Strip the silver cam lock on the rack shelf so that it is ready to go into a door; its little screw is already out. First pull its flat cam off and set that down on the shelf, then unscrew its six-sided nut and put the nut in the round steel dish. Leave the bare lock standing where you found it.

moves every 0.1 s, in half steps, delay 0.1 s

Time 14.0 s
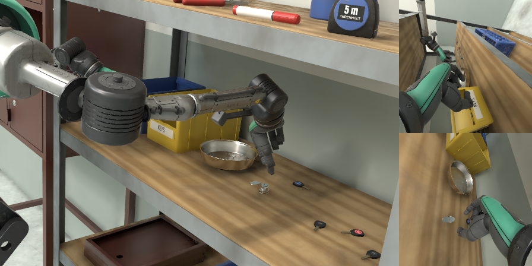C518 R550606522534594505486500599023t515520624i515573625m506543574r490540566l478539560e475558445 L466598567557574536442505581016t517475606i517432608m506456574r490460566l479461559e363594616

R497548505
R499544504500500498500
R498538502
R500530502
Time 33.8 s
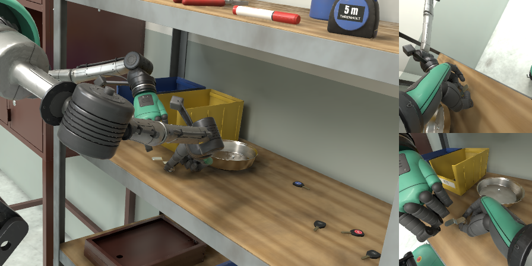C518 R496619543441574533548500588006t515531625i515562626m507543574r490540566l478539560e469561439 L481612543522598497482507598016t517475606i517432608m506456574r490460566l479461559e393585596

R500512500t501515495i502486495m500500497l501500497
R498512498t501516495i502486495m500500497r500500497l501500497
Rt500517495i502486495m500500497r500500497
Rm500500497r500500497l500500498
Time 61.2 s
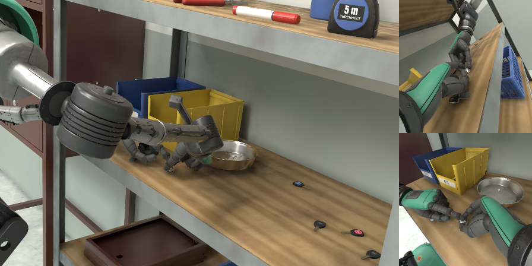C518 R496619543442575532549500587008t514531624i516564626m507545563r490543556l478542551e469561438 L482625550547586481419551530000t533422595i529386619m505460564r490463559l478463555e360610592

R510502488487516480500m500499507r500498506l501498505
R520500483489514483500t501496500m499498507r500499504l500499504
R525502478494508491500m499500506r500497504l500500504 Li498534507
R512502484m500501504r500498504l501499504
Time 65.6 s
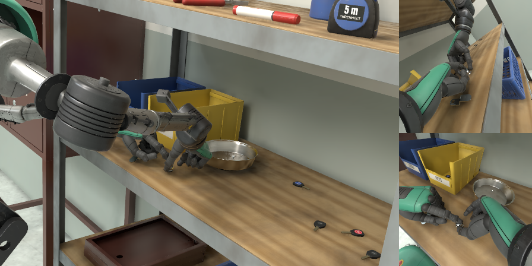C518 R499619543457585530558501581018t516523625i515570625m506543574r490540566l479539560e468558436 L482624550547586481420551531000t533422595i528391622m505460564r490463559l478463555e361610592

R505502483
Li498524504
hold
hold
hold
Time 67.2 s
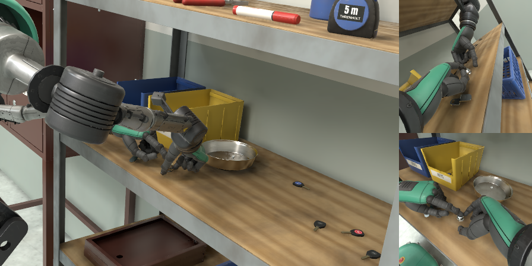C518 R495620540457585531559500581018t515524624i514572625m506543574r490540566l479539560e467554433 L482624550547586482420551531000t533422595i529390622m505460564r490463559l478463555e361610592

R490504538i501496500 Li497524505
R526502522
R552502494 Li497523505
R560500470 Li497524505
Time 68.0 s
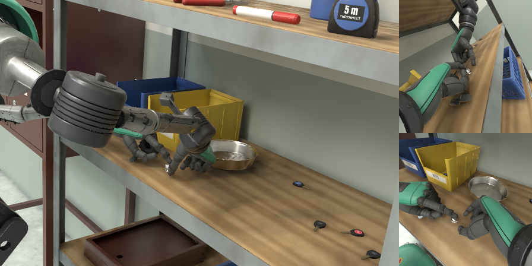C518 R500620539457585530558500581017t515524625i515569626m506543574r490540566l479539560e467556435 L483624550547586481420551531000t533422595i529391622m505460564r490463559l478463555e361610592

R448502532
R463502546 Li497523504
R488506540
R524502523
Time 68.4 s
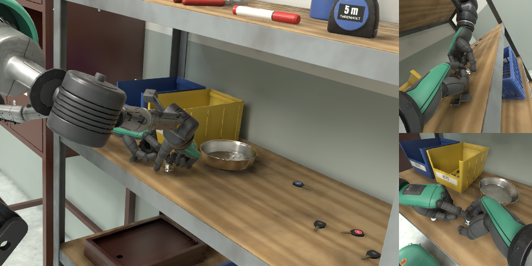C518 R491620545457585531558500581017t515524625i515570626m506543573r490540566l479539560e467556434 L482624550547586482420551531000t533422595i529391621m505460564r490463559l478463555e361610592

R549502492
R560500468
R546500456
R518502461 Li497524505
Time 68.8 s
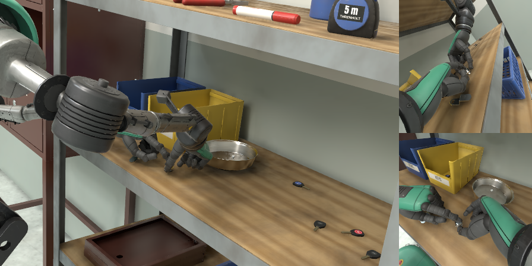C518 R500620542457585530558500581018t515523625i515569626m506543574r490540566l479539560e468558436 L482624550547586482419551531000t533422595i529390621m505460564r490463559l478463555e361610592

R481502483
R455502507
R448502532
R461502547 Li497524506
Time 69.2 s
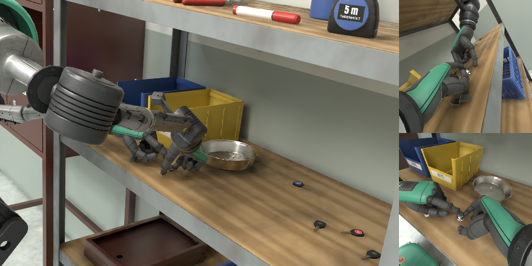C518 R495620540458585531559500581018t515524625i515572626m506543574r490540566l479539560e466554433 L482624550547586482419551531000t533422595i528390621m505460564r490463559l478463555e361610592

R486504541
R524502523 Li497524506
R552502494
R560502468
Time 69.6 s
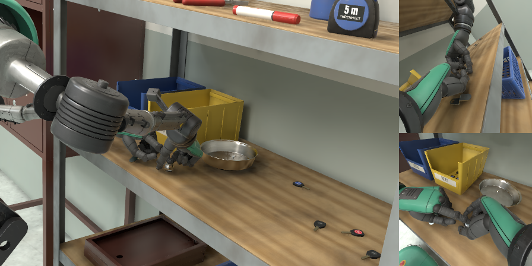C518 R494620547457585530558501581017t515524625i515569626m506543574r490540566l479539560e468559436 L482624550547586482419551531000t533422595i529389621m505460564r490463559l478463555e361610592

R545502454
R518502459
R481502483
R455500509
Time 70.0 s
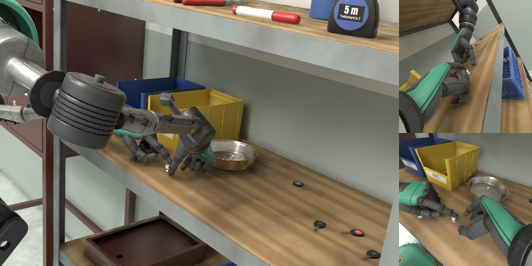C518 R500620539457585531558500581017t515524625i515569626m506543574r490540566l479539560e467556434 L482624550547586482420551531000t533422595i528390621m505460564r490463559l478463555e361610592

R449502534 Li498524505
R461502545
R488506538
R526502522
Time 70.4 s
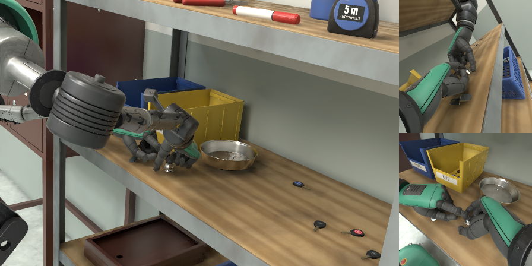C518 R491620545457585530558500581017t515524625i515570626m506543573r490540566l479539560e467556434 L482624550547586482420551531000t533422595i529390622m505460564r490463559l478463555e361610592

R552502494e508506511
R560500468
R546500456
R516502459
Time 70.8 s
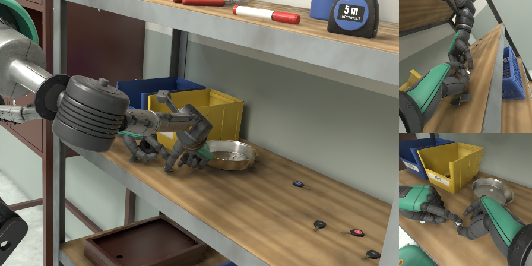C518 R500619543457585530558500581018t515523625i515569626m506543574r490540566l479539560e468558436 L482624550547586482419551531000t533422595i529390621m505460564r490463559l478463555e361610592

R481502481
R455502507
R449502534
R461502547 Li497523504
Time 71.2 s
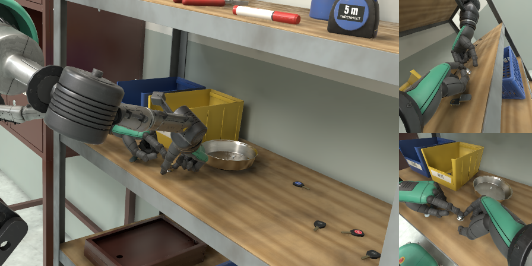C518 R495619540458585531559500581018t515524625i515572626m506543574r490540566l479539560e466554433 L482624550547586482419551531000t533422595i529390622m505460564r490463559l478463555e361610592

R488504540
R524500521
R549502492 Li497524505
R560500470
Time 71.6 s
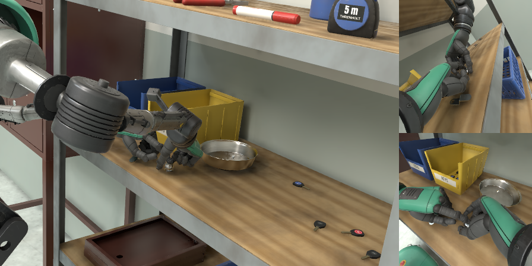C518 R494620546457585530558501581017t515524625i515569626m506543574r490540566l479539560e468559436 L483624550547586482419551531000t533422595i529390621m505460564r490463559l478463555e362610592

R546500458 Li497525505
R518502459
R481502481
R455502507
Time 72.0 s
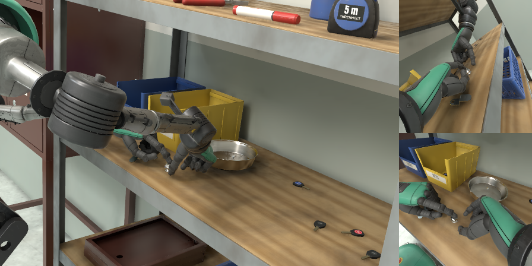C518 R500620539457585531558500581017t515524625i515569626m506543574r490540566l479539560e467556434 L483624550547586482419551531000t533422595i529390621m505460564r490463559l478463555e361610592

R447502535 Li497525505
R461502547
R488504540 Li497526506
R524502521
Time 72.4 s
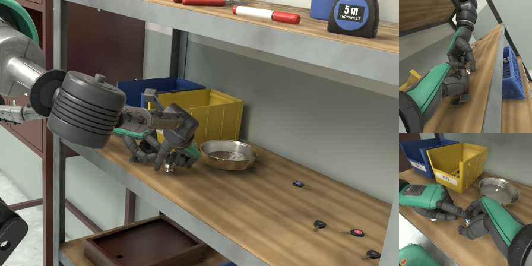C518 R491620545457585530558500581017t515524625i515570626m506543573r490540566l479539560e467556434 L483624550547586482419551531000t533422595i529391621m505460564r490463559l478463555e361610592

R549500492
R560500470 Li497525506
R546500456
R522502458
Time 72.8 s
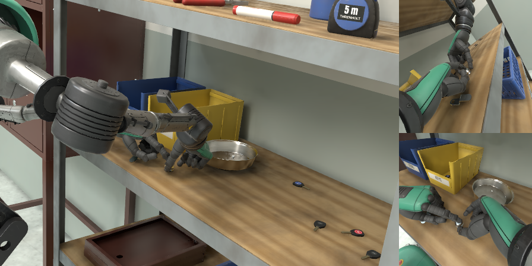C518 R500619543457585530558500581018t515523625i515569626m506543574r490540566l479539560e468559436 L482624550547586482419551531000t533422595i529390622m505460564r490463559l478463555e361610592

R506502475
R503502491
Li497524505
hold
R498502502
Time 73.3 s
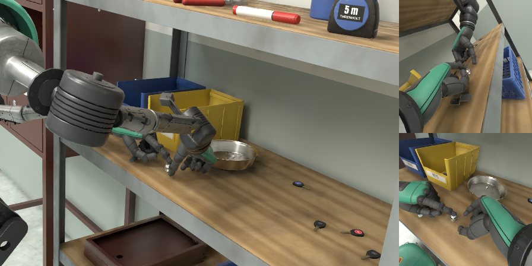C518 R501619538457585531558500581017t515524625i515569626m506543574r490540566l479539560e467556434 L482624550547586482420551531000t533422595i529390622m505460564r490463559l478463555e361610592

R477502508
R456502517
R451500534
R461500547 Li498524504
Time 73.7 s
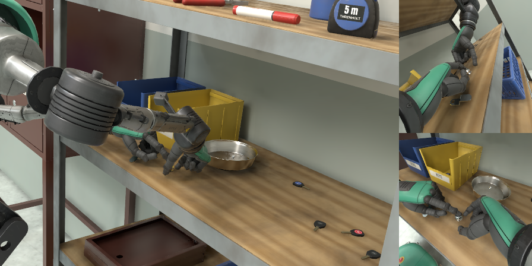C518 R496619540457585530558500581017t515524625i515570626m506543574r490540566l479539560e466555433 L482624550547586482420551531000t533422595i528391622m505460564r490463559l478463555e361610592

R488504540500500502500
R524502523
R551502492
R560500468
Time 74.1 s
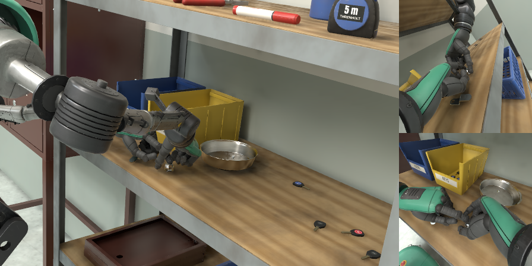C518 R493619547457585531559500581017t515524625i515569626m506543574r490540566l479539560e468559436 L483624550547586482419551531000t533422595i529390621m505460564r490463559l478463555e362610592

R546500456
R518502461
R479502481
R453502508 Li497524505
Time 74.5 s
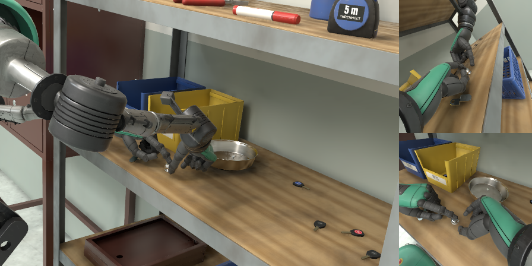C518 R501619539457585531559500581017t515524625i515569626m506543574r490540566l479539560e467557434 L483624550547586482419551531000t533422595i529391621m505460564r490463559l478463555e361610592

R448502532
R461502545
R488504540
R524502523
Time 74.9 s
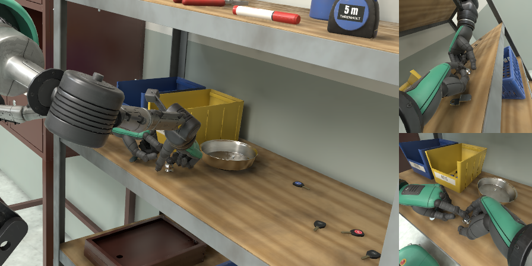C518 R491619544457585531559500581018t515524625i515571626m506543574r490540566l479539560e467556434 L483624550547586482419551531000t533422595i529391621m505460564r490463559l478463555e362610592

R552502494 Li497525506
R560500468 Li497525506
R546500456 Li497525506
R518502461
